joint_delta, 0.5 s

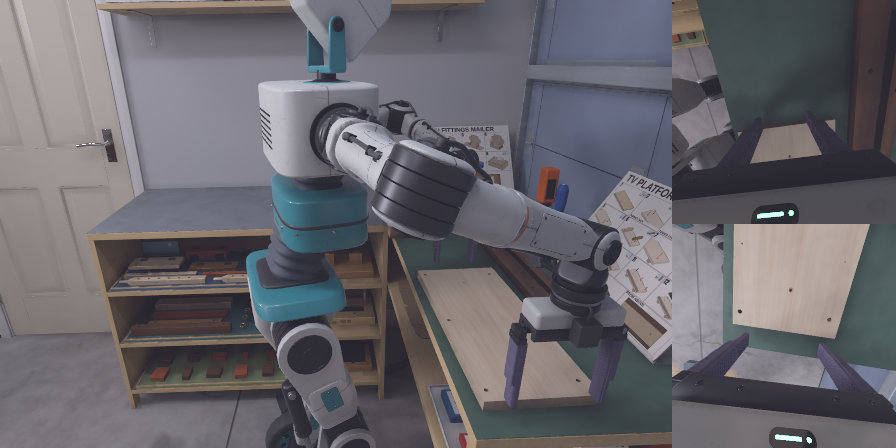R joints 73 100 -97 111 -96 68 -64, 292 -508 48, 0 0 -100, 97 -23 0, 128. L joints 85 8 -104 91 85 -76 -19, 405 -23 46, 0 0 -100, 97 -23 0, 80. Torso joints 391. Base. Camera -174 -910 542, 25 90 -36, 96 -28 -2

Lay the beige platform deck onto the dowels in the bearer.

R471479471479486440508462 L469493482479474522497500 B500500500
